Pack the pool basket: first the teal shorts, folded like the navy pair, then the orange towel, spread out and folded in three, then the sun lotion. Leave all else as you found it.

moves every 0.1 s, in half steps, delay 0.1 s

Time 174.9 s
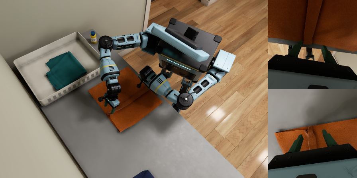C558 R477829411482597481435503576066e469755494 L543829466508598518436491576066e597781406

hold
R508506503 L498504496
R525522514503500502500e502498494 L494516485
R531536519506500505500 L491530478
R521538508507500508500 L496538485
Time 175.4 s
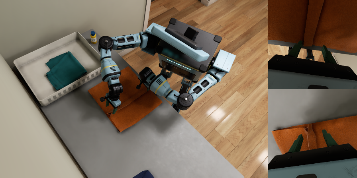C558 R481832413481597482435501576066e469755493 L542831464508598518436491576066e597782405

R509536502508500506500 L500536493
R501526498508500506500 L501528498
R496514502506500505500 L498516503500500503500
R492506511 L492506511505500506500
R486502519 L486498519510500507500
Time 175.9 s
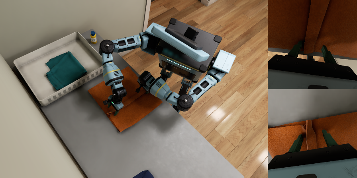C558 R482839414476596488435493576066e471757488 L541838463507598519436490576066e599785405

R479500524 L480494523513500510500
R477500527 L477494527513500512500
R475500529 L477494527513498512500
R474500531e491494531 L475494529516500512500
R474500531 L475496529516500512500
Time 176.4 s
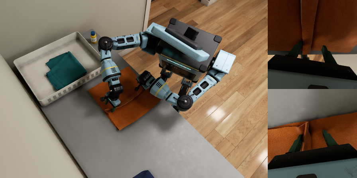C558 R476839421476596488435493576066e468758495 L536837470497595530438475574066e599789406

R475498529 L477494527513500512500
R478496526 L479490524512500511500
R482488521 L483482520511500508500
R487470518 L486468515510500507500
R492464511 L492464511506500505500
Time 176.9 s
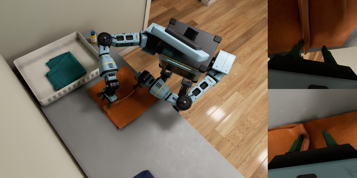C558 R470837428476596488435493576066e466757504 L530833476488590541441460570066e599792408

R496480505 L496478505
hold
hold
hold
hold
R500488500500498500500 L509488484497496500500
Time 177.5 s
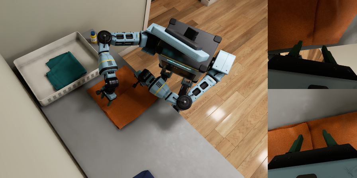C558 R469833429476596488435493576066e466755507 L529829477487589543442458569066e599791408

R502476501500494497497 L520476467493490500497
R504468501501492496500 L525470457488488499500
R504468501502490494497 L525468454488488499500
R507466500502490494500e501484508 L524464448488488499500e512484481
R507466500499490494497e502482511 L525462441487486498496e524470468
